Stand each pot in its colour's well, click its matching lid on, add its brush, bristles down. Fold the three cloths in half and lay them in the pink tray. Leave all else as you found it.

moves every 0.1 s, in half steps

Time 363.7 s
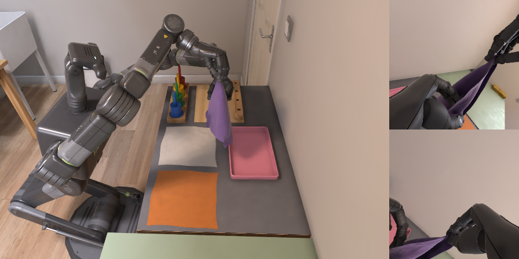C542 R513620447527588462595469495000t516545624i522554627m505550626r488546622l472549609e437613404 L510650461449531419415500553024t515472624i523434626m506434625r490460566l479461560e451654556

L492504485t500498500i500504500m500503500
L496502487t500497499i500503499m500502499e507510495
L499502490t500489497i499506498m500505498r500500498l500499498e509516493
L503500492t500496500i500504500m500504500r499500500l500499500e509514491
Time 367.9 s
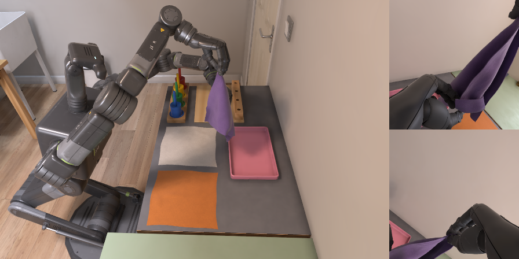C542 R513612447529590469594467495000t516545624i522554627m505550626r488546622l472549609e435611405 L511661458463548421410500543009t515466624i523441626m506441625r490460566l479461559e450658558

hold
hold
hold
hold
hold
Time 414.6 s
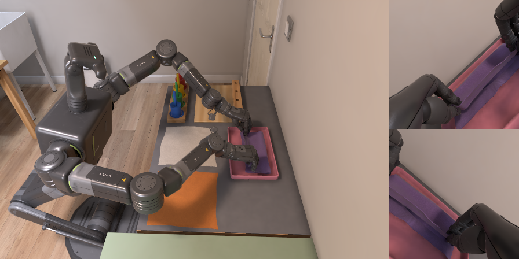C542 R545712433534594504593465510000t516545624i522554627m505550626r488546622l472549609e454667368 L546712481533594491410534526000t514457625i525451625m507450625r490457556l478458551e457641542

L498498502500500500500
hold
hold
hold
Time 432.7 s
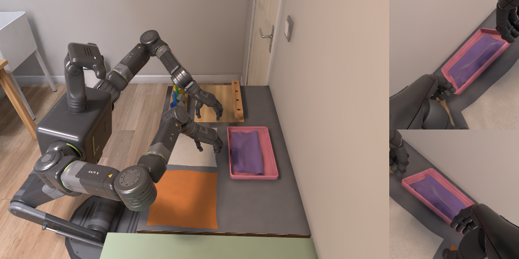C542 R501696441505600505600495507041t515519625i521575625m504575625r487575622l472577609e450651361 L503696491505600503402505520069t515495624i521410626m504411625r488412621l472409609e438638563

R444504510501502508500 L446504513505496507500t500495500i500504500m500505500r500505500l500505500
R446512509501502506500e500498502 L448512511t500495500i500504500m500505500r500504500
R449520507501500504500e500502500 L450522511501498504500t500495500i500506500m500505500r500505500e485526520
R451530507e502510500 L452530511t500495500m500505500r500504500l500504500
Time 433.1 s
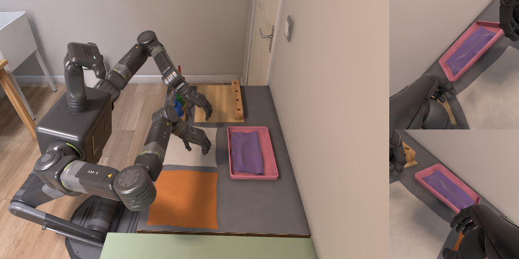C542 R489699443501600506600499506040t515520624i521575625m504574625r487575622l472577609e450651360 L492699494502600505402501518057t515489624i521416626m504417625r488418621l472415609e433641568

R455536506500500502500 L458536508t500496500i500504500m500505500r500505500l500506500
R463540505 L465540505t500496500i500505500m500505500l500506500
R471544502 L473542504t500496500i500505500m500505500r500504500l500504500
R482544501 L483540504t500496500i500505500
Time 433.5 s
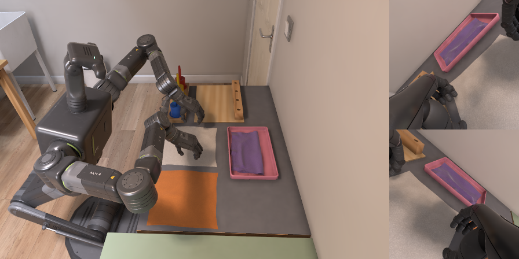C542 R481708445500600505600500506040t515520624i521575625m504574625r487575622l472577609e451655361 L484708495501600505402500518046t515484624i521422626m504424625r488423621l472421609e431647571

R492538499 L492536501t500494499l500502500
R496524499 L496526499t501486498i500508499m500504499l500501500
R498514498 L498514498t500499500i500502500m500501500
Lt499504501m500499500
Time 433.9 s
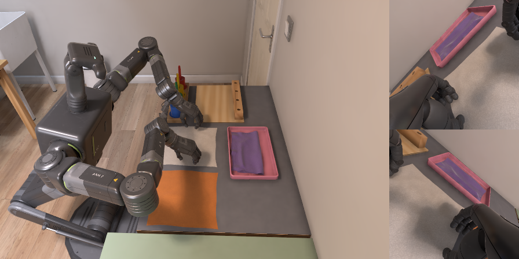C542 R480714445500600505600500506040t515520624i521575625m504574625r487575622l472577609e451659361 L483714496501600505402500518031t516474623i521428625m504427625r488425621l472423609e432650571

R498500498 Lt499507501
Lm500499500
hold
R498500500 L498500500
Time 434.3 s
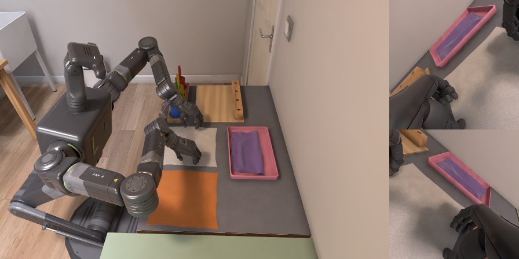C542 R480714445500600505600500506040t515520624i521575625m504574625r487575622l472577609e451659361 L483714496501600505402500518040t515481624i521426626m504425625r488425621l472423609e432650571

R496508501500500498500 L496508499
R494514501e502504502 L494516499500500498500
R494514499500500498500e502502502 L496514499e502518502
R498508500 L498508500e501518504
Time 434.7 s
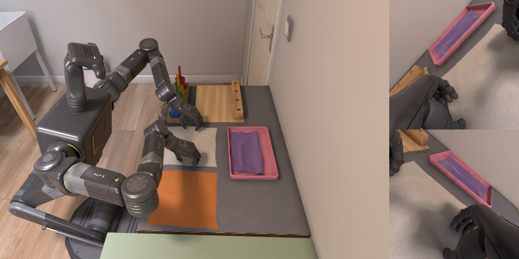C542 R480717445501600505600499506040t515520624i521575625m504574625r487575622l472577609e452660361 L483717496502600505402501518040t515481624i521426626m504425625r488425621l472423609e432652571

R498504500 L498504500
R498502500 L498504500
R498504498t501500501
Rm500501501 Li500499500
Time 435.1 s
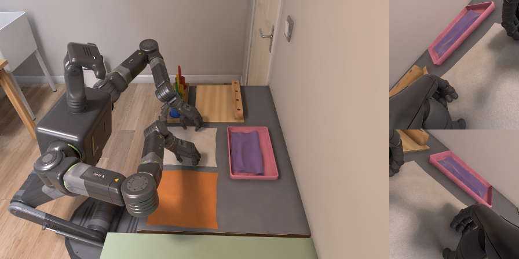C542 R480717445501600506600498506040t514519624i521575625m504574625r487575622l472577609e452660362 L483718496502600505402501518040t515481624i521426625m504425625r488425621l472423609e432653572

Li501499500
hold
Rt501502500i500498500m500499500r500498500l500498500 Lt500498500i500501500m500502500r500502500l500502500
Rt501505499r500495500l500495500 Lt501494500i500503500r500506500l500506500
Rt501511498i500495499m500497499r500495500l500495500 Lt501486498i500507499m500503499
Rt502517497i500493499m500495499 Lt502480496i500511498m500504499r500505500l500504500
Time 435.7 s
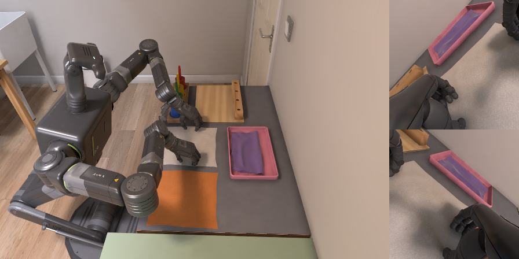C542 R480717445501600505600499506037t515521624i521572625m504574625r487570622l472572609e452660362 L483718496502600505402501518035t515477624i521427625m504428625r488430621l472428609e432653572

Rt502519496i500493499r500498500 Lt502481495i500512498m500505499r500503500l500503500
Rt502520494i499491498m500492498r500498500l500498500 Lt501490497m500505499r500504500l500504500
Rt499489502i500503501m500498501r500502500l500502500 Lt499499500i500505499m500503500r500504500l500504500
Rl500502500 Lt499505502i500502500r500504500l500504500
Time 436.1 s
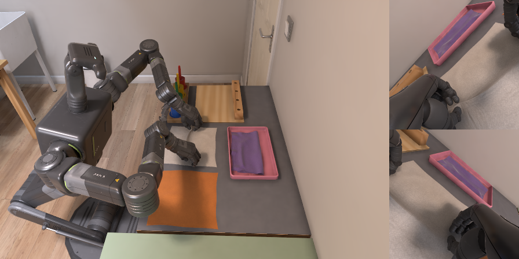C542 R480718445501600505600498506010t517542619i521563623m504570624r487568622l472571609e452660362 L483718496502600505402501518010t517460620i521436624m504433624r488434621l472432609e432653572

Lt499507503i500500501r500503500l500503500
Rt499496502m500501501r500497500l500497500 Lt499506503m500500501
Rt500504500i500498500m501500500r500495500l500495500 Lt499506502i500498501r500498500l500498500
Rt500510498i500495499m500498499 Lt499507502i500496501m500499501r500495500l500495500
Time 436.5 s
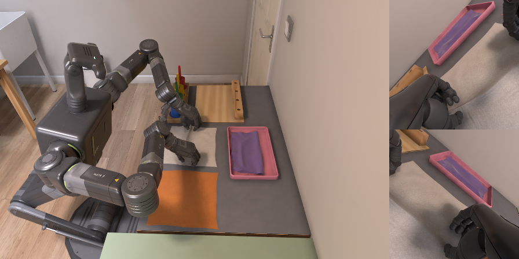C542 R480717445501600505600498506028t515527624i521569625m504571625r487568622l472570609e452660362 L483718496502600505402501518018t515468624i521436625m504433625r488437621l472435609e432653572

Rt501514496i500493498m500496499r500497500 Lt500507501r500494500l500494500
Rt501511497i500495499m500497499l500499500 Lt500507500i500496500m500499500
Rt500503500i500499500m500498500l500499500 Lt500507501i500495501m500499500
Rt499496502i500501501r500499500l500498500 Lt500507501i500494501
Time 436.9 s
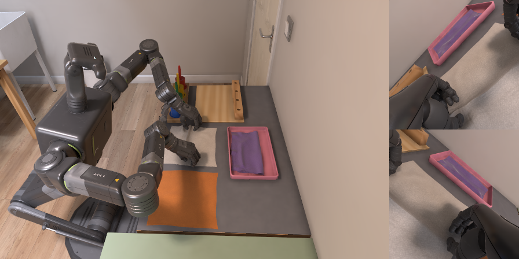C542 R480718445501600505600498506012t516539621i521563624m504569624r487565622l472567609e452661362 L483718496502600505402501518023t515472624i521435625m504433625r488431621l472429609e432653572

Rt499494502i500502501m500499501
Rt500499500i500499500m500497500r500498500l500498500 Lt500499500i500499500m500501500r500505500l500506500
Ri500499500 Lt501493499i500503500m500502500r500507500l500507500
Rt500500501m500498500 Lt501487497i500506499m500503499
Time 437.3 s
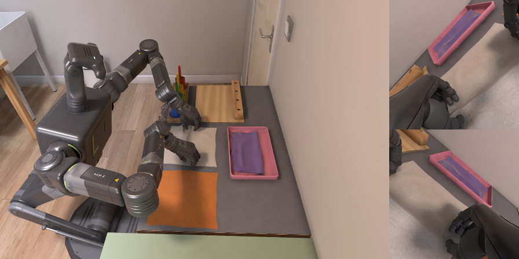C542 R480718445502600505600498506016t516536622i521564624m504569624r487563622l472565609e452660362 L483718496502600505402501518024t515473624i521433625m504433625r488435622l472434609e432653572

Rt500498501i500501500 Lt501486497i500507499m500503499
Rt500503499i500498499m500497500r500499500 Lt501485495i500510497m500505498r500502500l501502500
Rt501510497i500494499m500495500l501499500 Lm500504499r500502500
Rt502518493i499490497m500492498 Lt501490496i500509497m500505499r500503500l500502500
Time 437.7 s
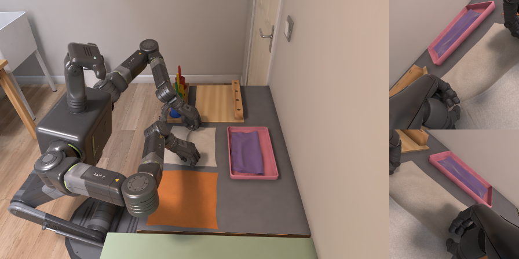C542 R480718445502600506600498506011t516539622i521561624m504568625r487562622l472565609e452660362 L483718496502600505402501518001t516456620i521441623m504438623r488439621l473437609e432653572

Rt502521491i499489497m500491498r500499500 Ll500502500
Rt501513494m500492498r500498500l500498500 Lt501495499i500506499r500502500l500502500
Rt499483506i501505502m500502502r500501500l500501500 Lt500497499r500502500l500502500
Rm500501502 Lt500499500i499504499m500501500l500502500
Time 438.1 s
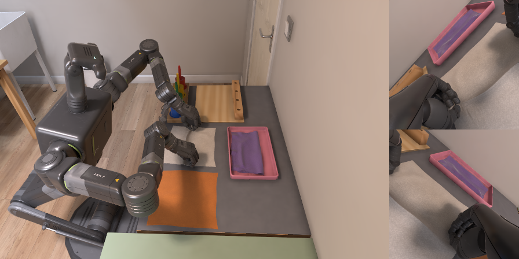C542 R480718445501600505600498506000t516547619i520558624m504561623r488561622l473563609e452661362 L483718496502600505402501518000t517455620i521442624m504440623r488442621l472439609e432653572

Rt499484505i501505502m500502503 Lt499502502i499503500m500501501r500502500l500502500
Rt499492502 Lt499504502i500501500m500500501
Rt499493502i500501501 Lt499505503r500502500l500502500
Rt499493501m500503502 Lt500505502i500500501r500502500
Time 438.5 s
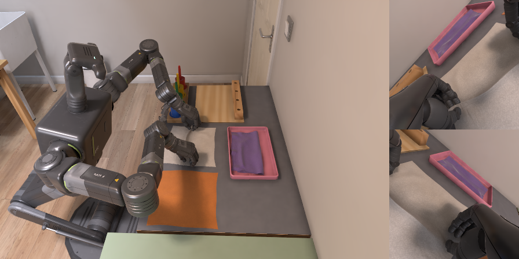C542 R480718445501600506600498506012t515535624i521563626m504561625r487563622l473565609e452660362 L483718496502600505402501518003t515459622i521442624m504441624r488444621l472442609e432653572

Rt499493501 Li500499501
Rt499493501m500504502 Lt500503501m500500501l500501500
Rt499494501 Lr500501500l500501500
Rm500505502
Rt499494501 Lr500501500l500501500
R498500500t499493501i499502499m499507502r500501500l500501500 Lt500502500r500499500
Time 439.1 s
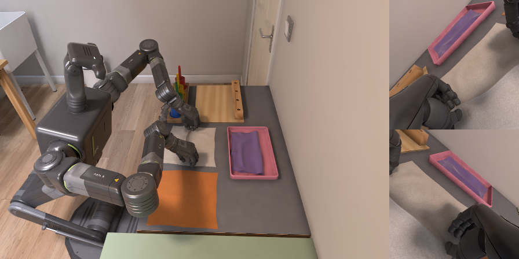C542 R480717445501600506600498506016t515531624i521563626m504561625r487563622l473565609e452660362 L483718496502600505402501518006t515463624i521443625m504441625r488446621l472444609e432653572

R498496500498500502500i499501499 Lr500497500l500498500
R500492498496500501500t500492501i500503500m499509502r500503500l500503500 Lt500503501i500498501r500495500l500495500
R502490498496500499500m500508501 Ll501495500
R502490498t501501500m500504500 Lr500497500
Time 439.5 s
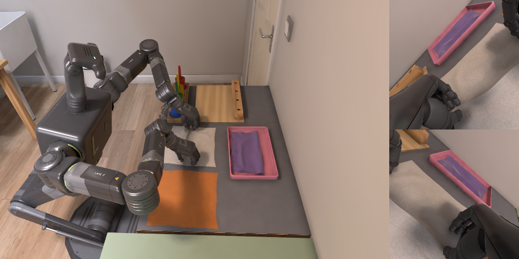C542 R480716445501600503600499506030t515523625i521566625m503570627r487566622l473568609e452659363 L483718496502600505402501518007t515464624i521443625m504441625r488441621l472439609e432653572

Rt500504500m501497499 Lt500503501i500497501
Rt500505500m501495499 Ll500499500
Rt500500499i500503500m500499499r500503500l500503500 Lm500501500r500501500l500501500
Li501497501l500501500
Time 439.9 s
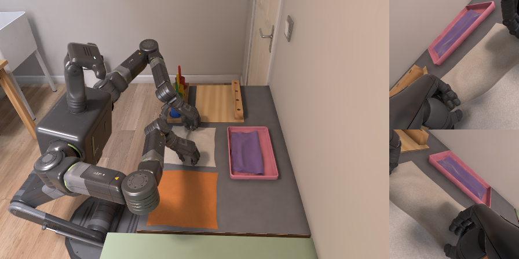C542 R480716445501600503600499506026t515527624i521567625m504567625r487568622l473570609e452659363 L483718496502600505402501518007t515464624i521443625m504441625r488441621l473439609e432653572

Ri500502500
Rt500499500
Rt500497500i500503500m500503500r500503500l500503500 Lt500501500i500498501r500502500l500502500
Lt500496499i500501500m500501500r500506500l500505500
L498500498t500492498i500503499m500502499r500505500l500505500
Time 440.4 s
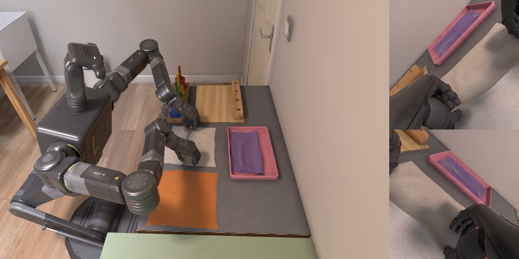C542 R480716445501600503600499506032t515524624i521571626m504571625r487571622l473573609e452659363 L483718496502600505402501518006t516463624i521443625m504442625r488443622l473442609e432653572

Lt501491497i500504499
Rt500497500i500503500m500503500r500503500l500503500 Lt501491497i499505498m500503499
Rt500496500 Lt501491497i499505498r500501500l500501500
Rl500503500 Lt501491497
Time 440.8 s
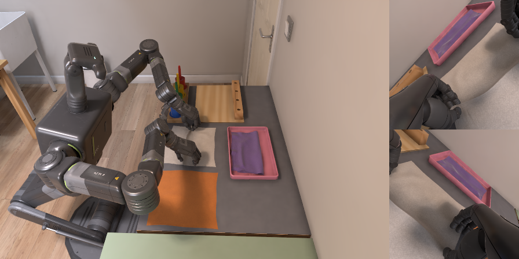C542 R480716445501600503600499506039t514520624i521574626m504574625r487574622l472576609e452659363 L483718496502600505402501518000t516458623i520444625m504443625r488447621l473445609e432653572

Rr500501500 Lm500503499
Rt501497500i500503500m500503500r500503500l500503500 Lt501488495i500508497m500504498r500501500
Rr500503500l500503500 Lt503478490i500513495m500507497
Lt503475487i499515494m500508497
Ri500501500 Lt503474487l500501500
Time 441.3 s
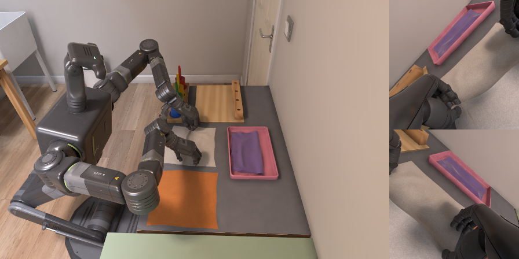C542 R480716445501600503600499506044t515517624i521577626m504577625r487577622l472579609e452659363 L483718496502600505402501518000t516458623i521444625m504445624r488448621l472445609e432653572

Rt500497501i500503500m500503500r500503500l500503500 Li499516494
Ri500503500m500504500r500504500 Li500517493m501506497r500501500l500501500
Rt500497500i500503500r500503500 Lt504474487m501507497l500501500
Li499517493r500501500l500501500
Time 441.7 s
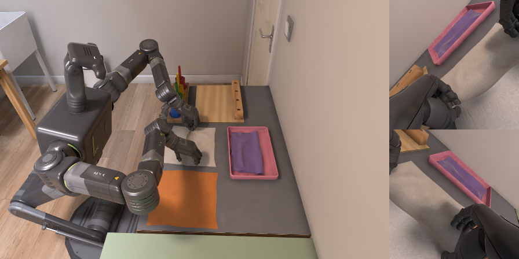C542 R480716445501600503600499506051t515514625i521580626m504581626r487581622l472582609e452659363 L483718496502600505402501518000t516457623i521444625m504446624r488449621l472447609e432653572

Lt503473486r500501500
R498502498 Ll500501500
R498508500
R498508500
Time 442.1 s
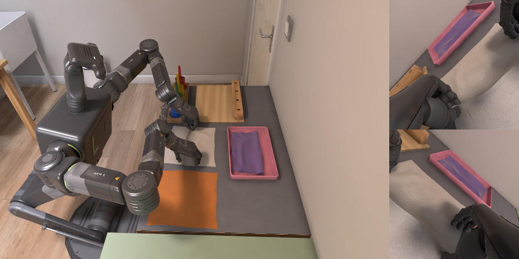C542 R480717445501600503600499506052t515513624i521580626m504581625r487581622l472582609e452660363 L483718496502600505402501518000t516457623i520444625m503446624r488450621l472448609e432653572

R498504500 Li499518493
R498502498 Lm501507497
R498504498m501500500
Lr500501500
Lt504472486l500501500
Rt499501500
hold
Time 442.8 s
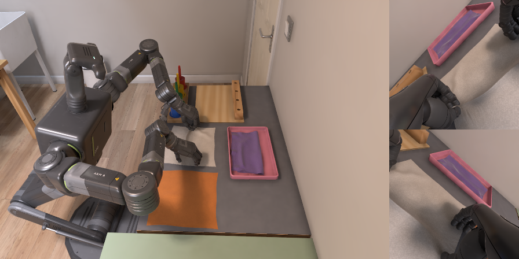C542 R480717445501600503600499506053t515513624i521580626m504580625r487581622l472582609e452660363 L483718496502600505402501518000t515457623i518444625m504447624r488451621l472449609e432653572

Rr500498500l500498500
Rt500508500i500496500m500498500r500494500l500495500
Rt500514498i500493499m500497499
Rt501519498i500491499m500495500l500497500
Rm500495500r500497500l500497500
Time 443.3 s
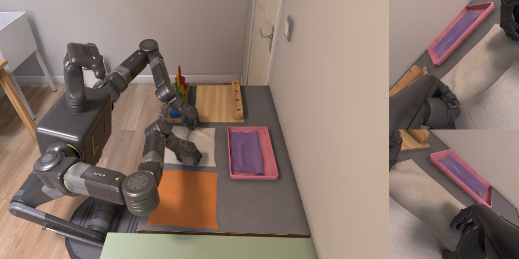C542 R480718445501600503600499506044t515518624i521575625m504579625r487575622l472578609e452660363 L483718496502600505402501518000t515457623i518444626m504447625r488451621l472449609e432653572

Ri500495500m500494500r500496500l500496500
Rt500503500m500494500r500494500l500494500
Rt499498501m500494500r500495500l500495500
Rt499497501i499500500m500495500r500498500
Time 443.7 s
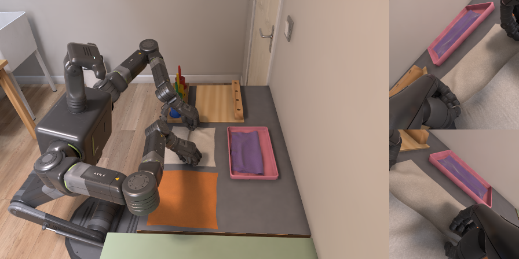C542 R481718445501600503600498506027t516530623i521569625m504576625r487570622l472572609e452660363 L483718496502600505402501518000t515457623i518444626m504447625r488451621l472449609e432653572

Rt499494501i500503500m500497500r500502500l500502500
Rt499491501i500505501m500499500r500506500l500506500
Rt499491501i500505501r500506500l500506500
Rt499491501
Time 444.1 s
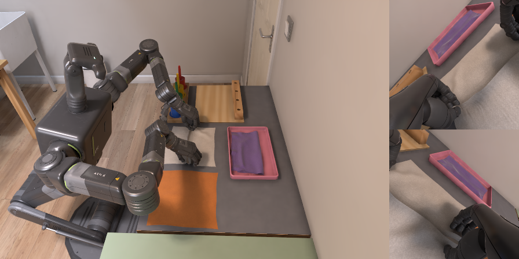C542 R481718445501600503600498506035t515525624i521573626m504576625r487574622l472576610e452660363 L483718496502600505402501518000t515457623i518444626m504447625r488451621l472449609e432653572

Rt499493501i500499500m500497500r500499500l501500500
Rm500496500
Rt500495501m500498500r500499500l500501500
Rt500498501i500499500r500497500l500497500
Rt500506499i500495499m500498499r500495500l500494500
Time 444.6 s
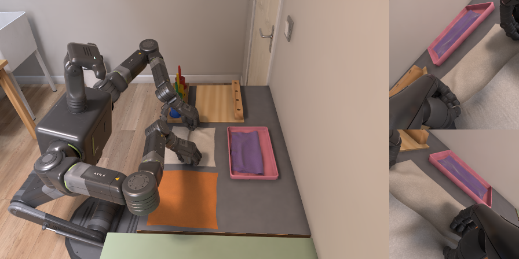C542 R481717445501600503600499506036t515523624i521573626m504575625r487573622l473576610e452660363 L483718496502600505402501518000t515457623i518444626m504447625r488451621l472449609e432653572

Rt501513497i500492498m500496499r500495500
Rt501516496i500491498m500495499l500496500
Rt501512497i500495499r500498500
Rt501509497i500495499m500495499r500498500l500497500
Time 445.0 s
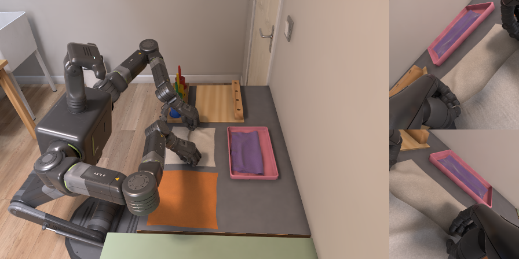C542 R481718445501600503600499506016t516537621i521563624m504572624r487568622l473570610e452660363 L483718496502600505402501518000t515457623i518444626m504447625r488451621l472449609e432653572

Rt500503500i500497500m500495500r500497500
Rt500506499i500496500m500494500l500498500
Ri500497500r500497500l500497500
Rt501507498i500495499m500493499r500497500l500497500
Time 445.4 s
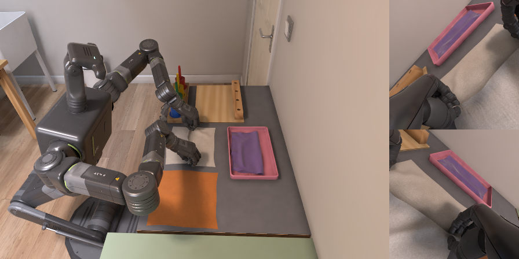C542 R481718445501600503600498506007t516543620i521559624m504570625r487565622l472567610e452660363 L483718496502600505402501518000t515457623i518444626m504447625r488451621l472449609e432653572

Rt500503499r500496500l500496500
Rt500499501i500498500
Rt499496502i500500501m500497500r500498500l500498500
Rt499494503i500501501m500499501r500498500l500498500
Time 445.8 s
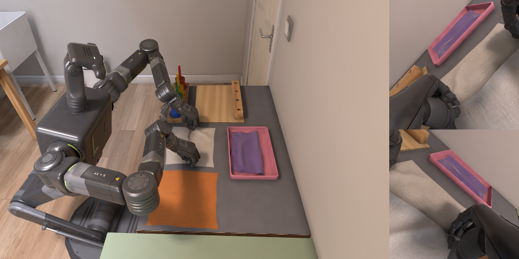C542 R481718445501600503600499506005t516542621i521559624m504565624r487561622l472563610e452660363 L483718496502600505402501518000t515457623i518444626m504447625r488451621l472449609e432653572

Rt499494502r500498500
Rt500495502r500498500l500498500
hold
Rt500497501i500501500r500499500
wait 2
Rt500497501i500502501m500500501r500503500l500503500
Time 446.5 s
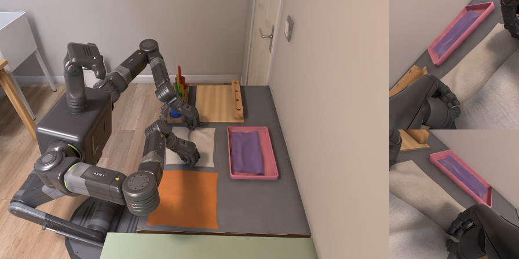C542 R481718445501600503600499506012t515536623i521560625m504565625r487558622l472560610e452660363 L483718496502600505402501518000t515457623i518444626m504447625r488451621l472449609e432653572

Ri500500501m500496501
Rr500502500
Rt500502500i500498500m500499500r500498500l500498500
Rt501510497i500494498m500497498r500496500l500496500
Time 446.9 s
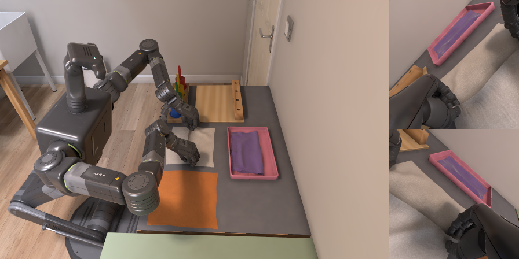C542 R481717445502600503600498506013t515534624i521560626m504564626r487561622l472563610e452660363 L483718496502600505402501518000t515457623i518444626m504447625r488451621l472449609e432653572

Rt502519493i499490496m500494497
Rt503527488i499486494m500491497
Rt503525488i499486494
hold
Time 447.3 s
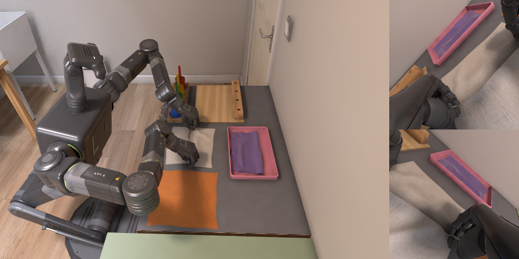C542 R480718445501600503600499506002t515542622i521557624m504561624r487557622l472559610e452660363 L483717496502600505402501518000t515457623i518444626m504447625r488451621l472449609e432653572

R498502498t503524488m500494498r500499500l500499500
Ri500485494
Rm501493497r500499500l500498500
Rt503524488r500499500
Ri498485494
hold
R498498498r500499500 L500498502
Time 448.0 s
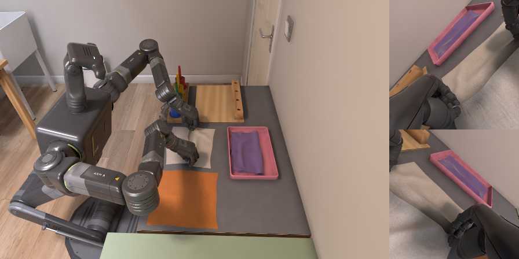C542 R480718445501600503600499507000t515544622i522557625m505560624r487555622l472557610e452660363 L483717496502600505402501518000t515457623i518444626m504447625r488451621l472449609e432653572

R498494498 L500492502
R498480498t504523488 L498478500i502519492
R498462498 L498460498
R498452498i499484494 L498452498
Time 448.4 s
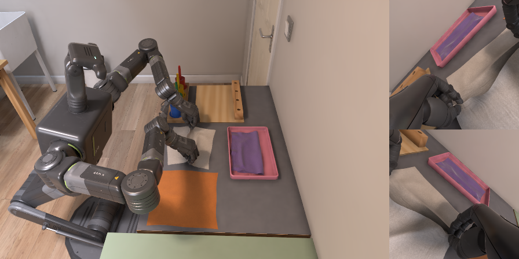C542 R480712445501600503600499506000t515545622i522557625m505559624r487555622l472557610e452658363 L483712496502600505402501518000t517454622i527446625m504447624r488451621l472449609e431652572

R498452498 L498450498i493516493m501507497
R500452498m500494498e494468497 L500452498i492515493
R502452498t504523488l500499500 L502452498i494517493
R502452498r500499500 L502452498i497518492
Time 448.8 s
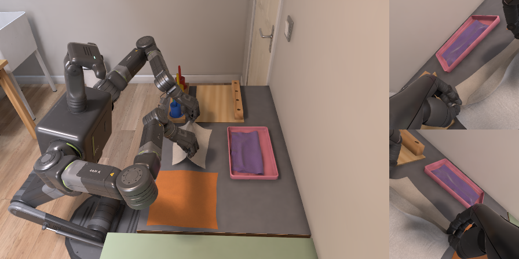C542 R481703445501600503600499506000t515545621i523556625m505559624r487555622l472556610e451652362 L484702496502600505402501518000t516454622i524444626m504447625r488451621l472449609e430649572

R502452498i497484493 L500452498
R505454497 L505452497r500501500
R509456495m500493497 L509456495i502519492
R515462492498500498500 L515462494498500498500e501478492
